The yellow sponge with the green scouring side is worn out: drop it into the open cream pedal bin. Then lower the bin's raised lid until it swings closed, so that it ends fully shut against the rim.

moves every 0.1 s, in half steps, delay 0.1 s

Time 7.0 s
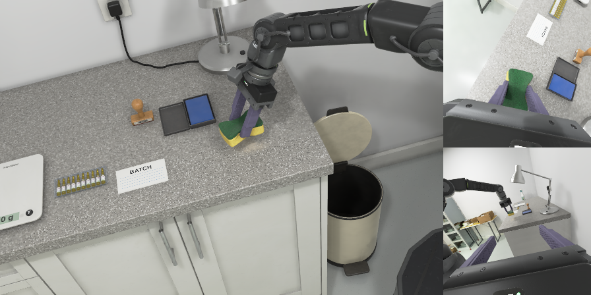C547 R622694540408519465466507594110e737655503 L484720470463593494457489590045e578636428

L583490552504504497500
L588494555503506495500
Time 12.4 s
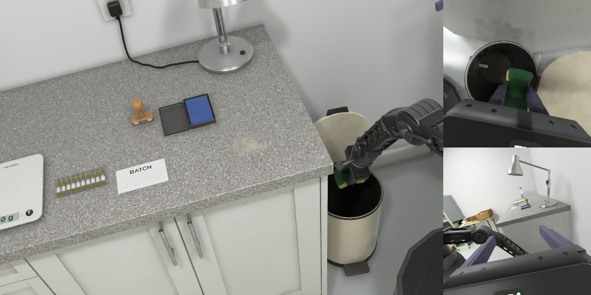C547 R622712540408518465466507594110e737672503 L560863535485593534487464593045e588731466

R502538498e500540500 L502538498e500538500
R502538498e500540500 L500538498e500538500
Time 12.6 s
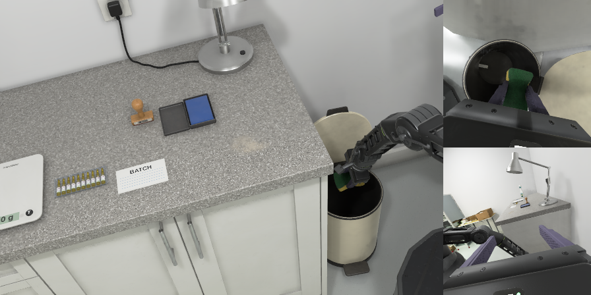C547 R622717540408519465466507594110e737677503 L560868534485593534487464593045e588735466

R499532496e500540498 L500532500e500532502
R499518496e499530496 L500518500e501518504
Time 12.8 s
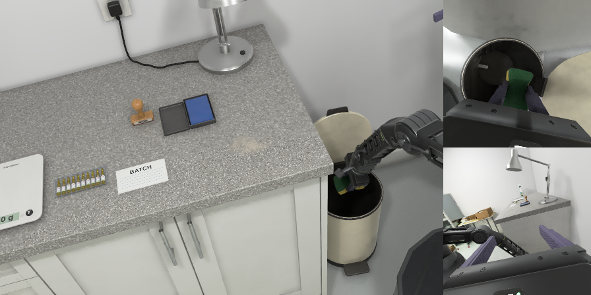C547 R622721540408519465466507594110e737681503 L560872534485593534487464593045e588739466

Le501504504
hold
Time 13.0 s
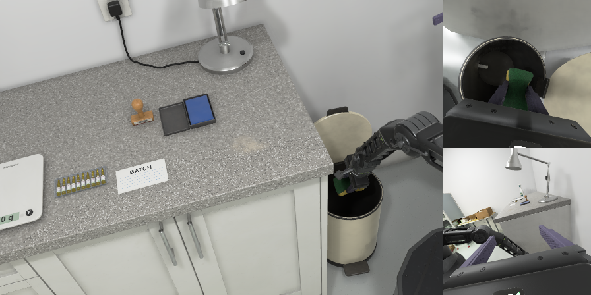C547 R622722540408519465466507594110e737683502 L560872535485593534487464593045e588739467

hold
L502500498500500500534
hold
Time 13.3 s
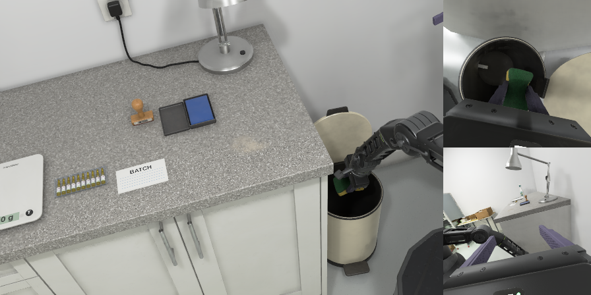C547 R622722540408519465466507594110e737683502 L560872534485593534487464593045e588739467

L500498500
L500496500
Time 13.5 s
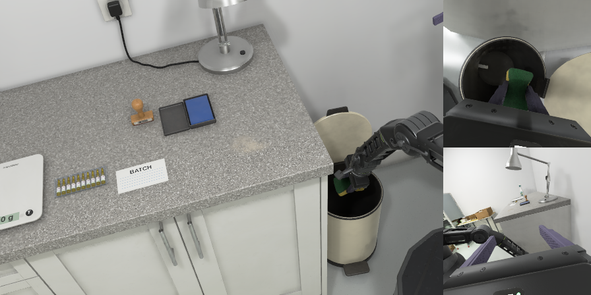C547 R622722540408519465466507594110e737683502 L560872534485593534487464593047e588739467

hold
hold
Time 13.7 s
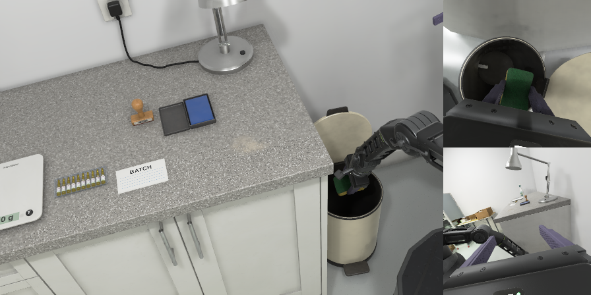C547 R622722540408519465466507594110e737683502 L560872534485593534487465593068e588739467

hold
hold
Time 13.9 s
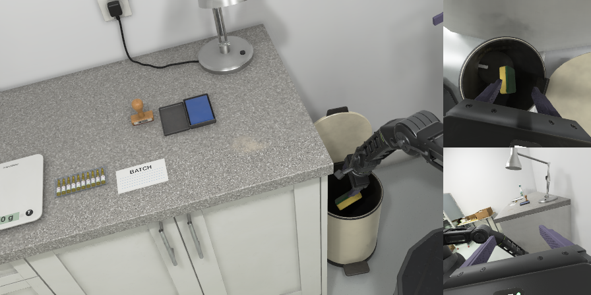C547 R622722540408519465466507594110e737683502 L560872534485593534487465593079e588739467

hold
hold
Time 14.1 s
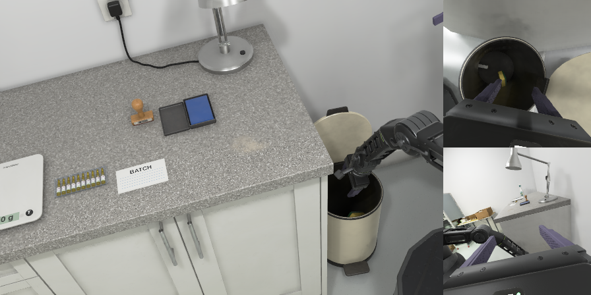C547 R622722540408519465466507594110e737683502 L560872534485593534487465593079e588739467

L500496498
L500478500
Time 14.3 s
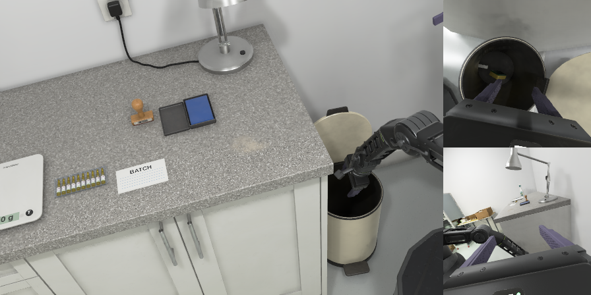C547 R622722540408519465466507594110e737683502 L560872534485593534487465593079e588739467

L501452504
L499426506502502502500
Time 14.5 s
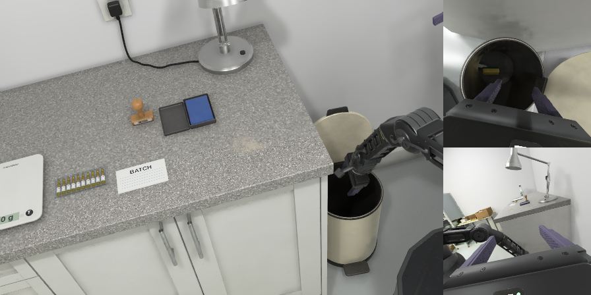C547 R622722540408519465466507594110e737683502 L560867535485593534487464593079e588733468

L499410508
L500402510
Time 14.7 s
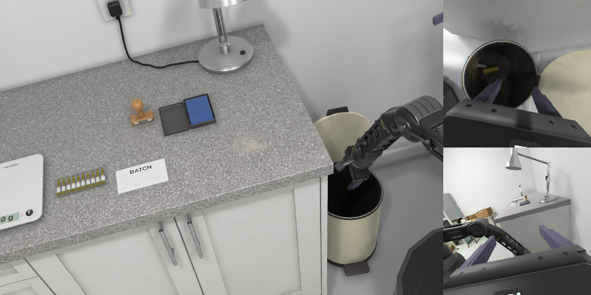C547 R622722540408518465466507594110e737683502 L560857536485592535488463592079e588723469

L500398514500502500500
L499398516
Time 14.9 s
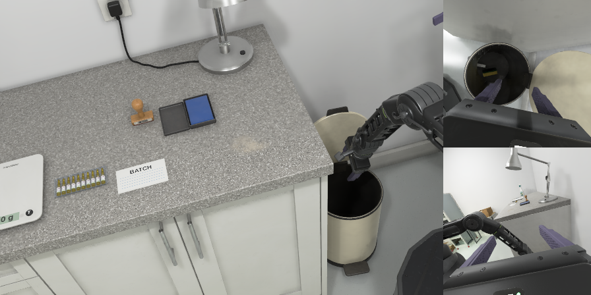C547 R622722540408518465466507594110e737683502 L560846538485592535489463592079e588713469

L497400519
L498400525502502500500e495432481
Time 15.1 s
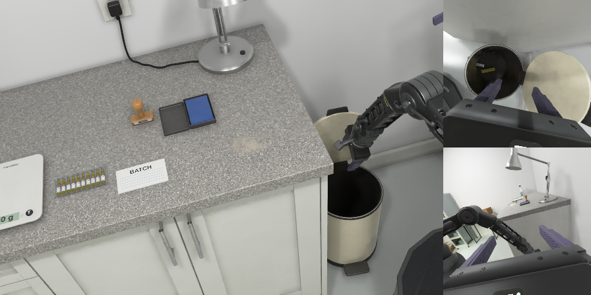C547 R622722540408518465466507594110e737683502 L559835540485592535489463592079e588705467

L497402531e493442479
L494406539
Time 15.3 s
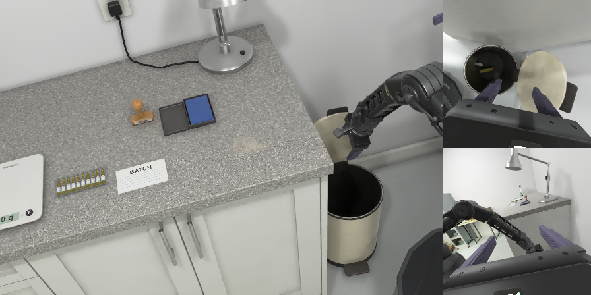C547 R622722540408518465466507594110e737683502 L559827542485592537490462592079e588701466

L494412552
L494428564502502500500
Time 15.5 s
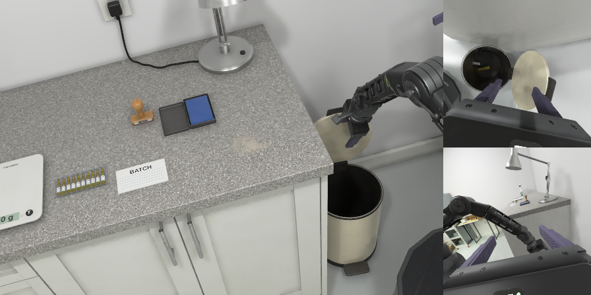C547 R622722540408518465466507594110e737683502 L558814549485592536490462592079e588695464

L493444572
L490468564
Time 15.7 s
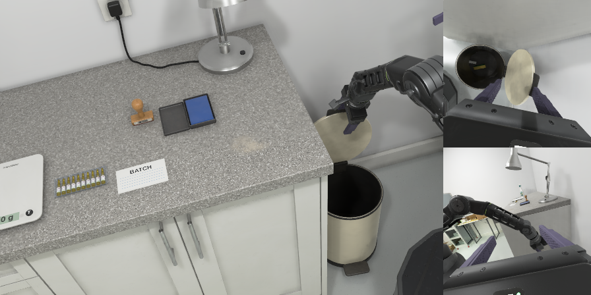C547 R622722540408519465466507594110e737683502 L557808557485592537491461592079e588697465

L492484552
L496494529502500502500
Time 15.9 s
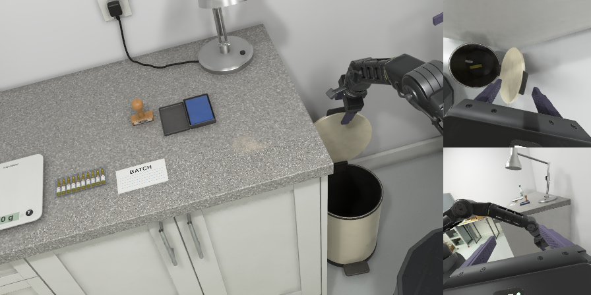C547 R622722540408519465466507594110e737683502 L556806563485592537491462592079e588703467

hold
hold
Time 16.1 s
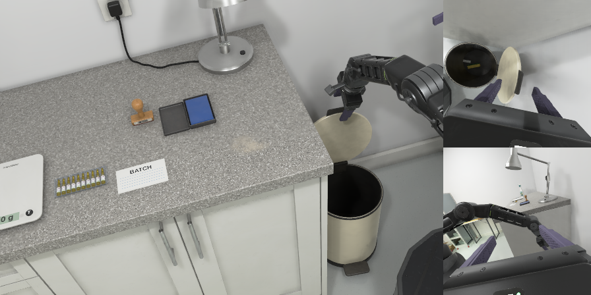C547 R622722540408519465466507594110e737683502 L556806565485591537491461592079e589704467

L500498498
L500500500
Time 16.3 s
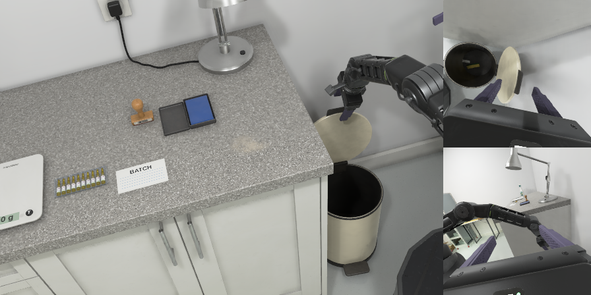C547 R622722540408519465466507594110e737683502 L556806565485591538491461592079e589704467

L497518507
L494540513
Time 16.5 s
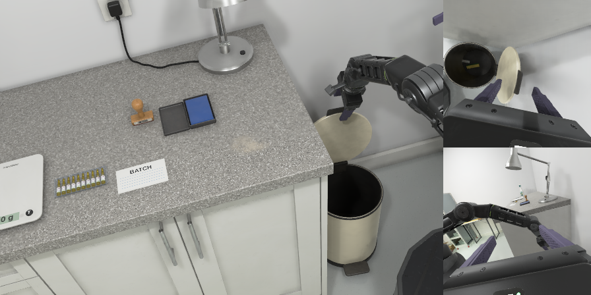C547 R622722540408519465466507594110e737683502 L556808565485591538491461592079e589706468

L494552513
L497550507
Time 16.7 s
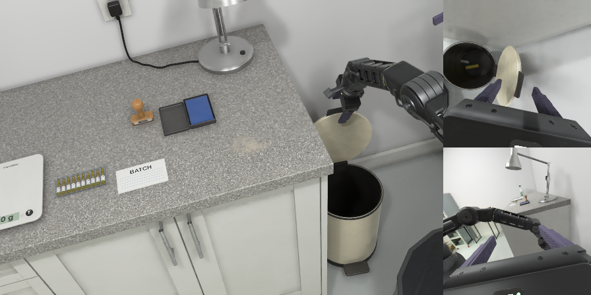C547 R622722540408519465466507594110e737683502 L555814567485592537491461592079e589714469

L499544496
L500538488
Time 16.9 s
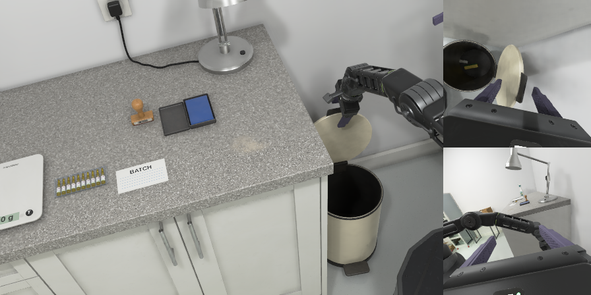C547 R622722540408519465466507594110e737683502 L555819567485592537491461592079e589718470

L502522475
L506506461
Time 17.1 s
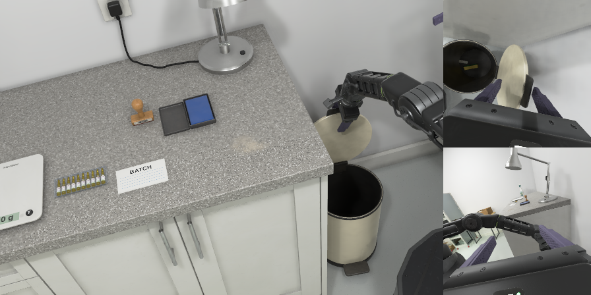C547 R622722540408519465466507594110e737683502 L555822564485591538491461592079e588717469

L508494446
L510496434
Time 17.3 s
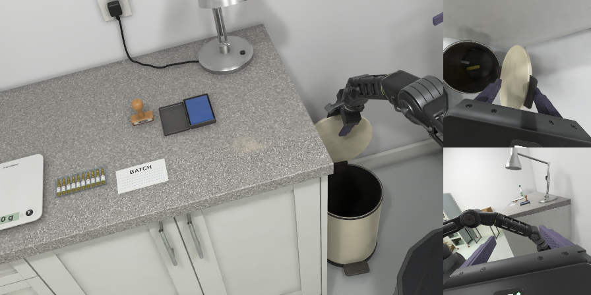C547 R622722540408518465466507594110e737683502 L556822559485591538491460591079e587709468

L510502423
L511508415498500500500
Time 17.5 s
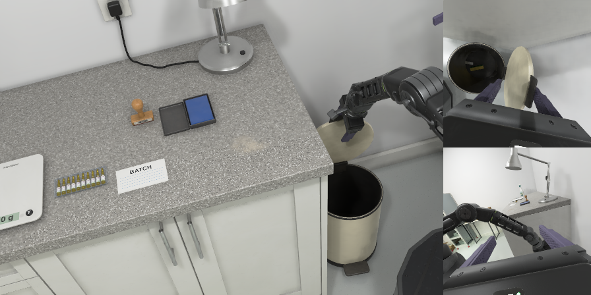C547 R622722540408518465466507594110e737683502 L557822551485591538491460591079e587702466

L511516413
L511522415498500500500
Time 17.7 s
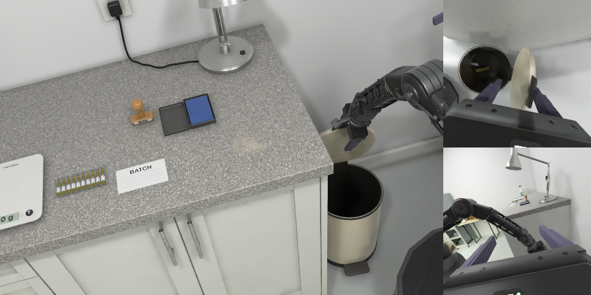C547 R622722540408518465466507594110e737683503 L559824541484591538491460591079e587696464

L511530415
L512534419498500500532
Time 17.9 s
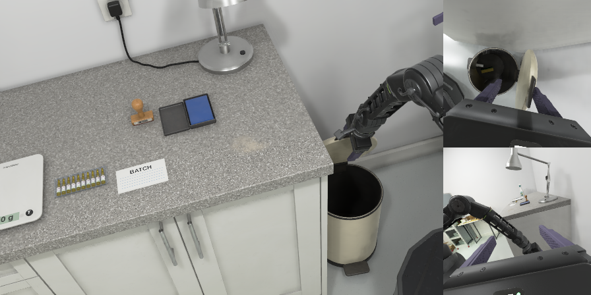C547 R622722540408518465466507594110e737683503 L560827532484591538491460591079e588694464

L509506428
L507466438
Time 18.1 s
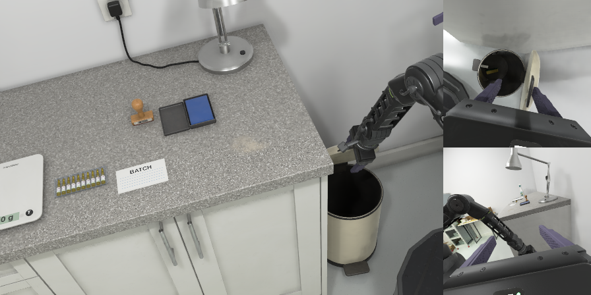C547 R622722540408518465466507594110e737683503 L561829525484591538491461592079e588693463

L507436454498500500500
L506422471
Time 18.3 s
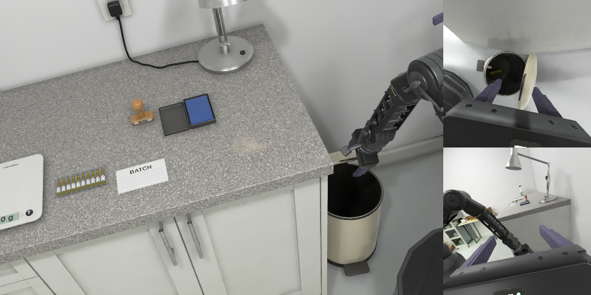C547 R622722540408518465466507594110e737683503 L561822518484591538492461592088e589684459

L503416479
L501414484498498500500
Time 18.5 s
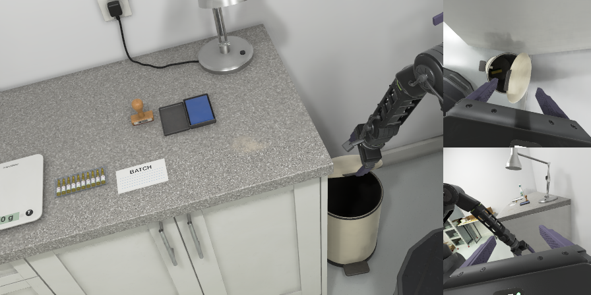C547 R622722540408518465466507594110e737683503 L562812516484591537492461592106e590676454

L502426488
L501444492498500500500
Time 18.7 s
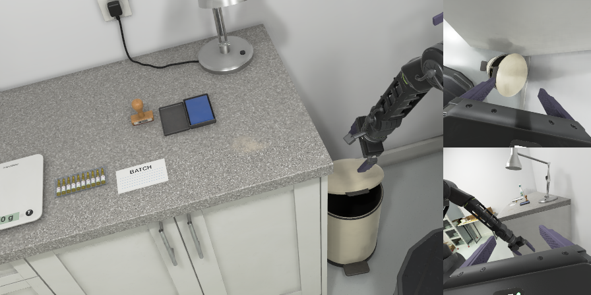C547 R622722540408518465466507594110e737683503 L562804514483591537491461592110e592669449

L499468496
L500488498
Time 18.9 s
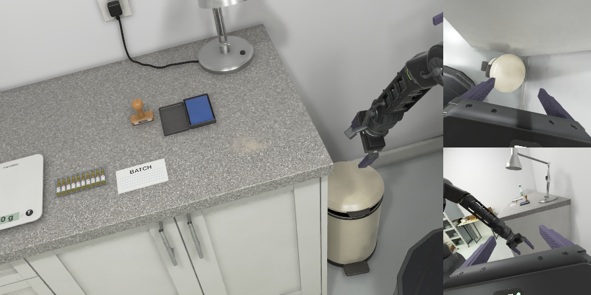C547 R622722540408518465466507594110e737683503 L562800514483592537491462592110e593667447

hold
hold
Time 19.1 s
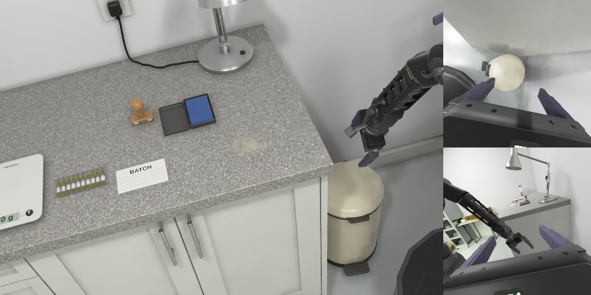C547 R622722540408518465466507594110e737683503 L562800514483592536491462592110e593667447

hold
hold
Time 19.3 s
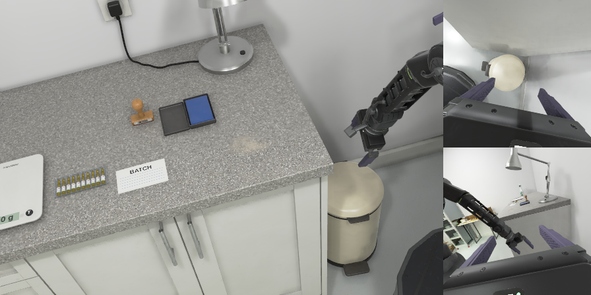C547 R622722540408519465466507594110e737683502 L562800514483592536491462592110e592667447

hold
hold
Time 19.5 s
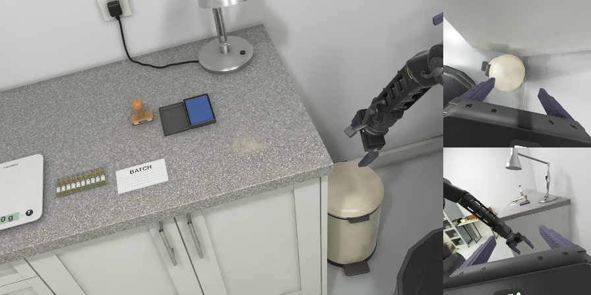C547 R622722540408519465466507594110e737683502 L562800514483592536491462592110e592667447

hold
hold
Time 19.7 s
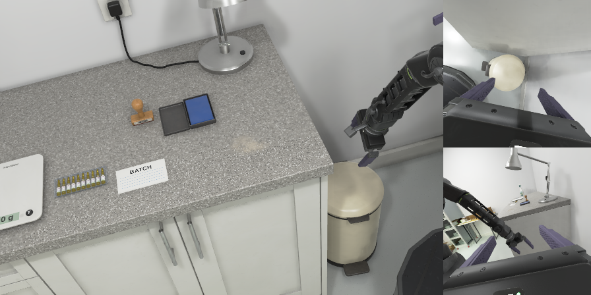C547 R622722540408519465466507594110e737683502 L562800514483592536491462592110e592667447

done
